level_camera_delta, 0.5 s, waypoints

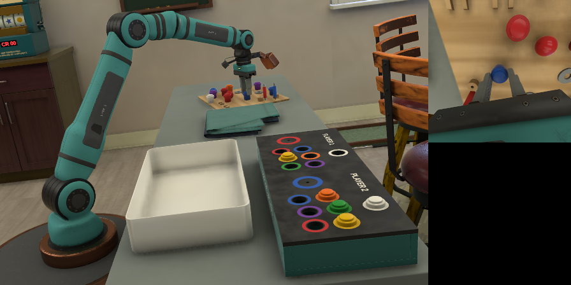R 87 452 1986, 0 100 0, -49 0 87, 33. Base. Camera 1238, -4 32 95, 99 12 0

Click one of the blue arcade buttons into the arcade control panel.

R501424452500500500467 B500499500
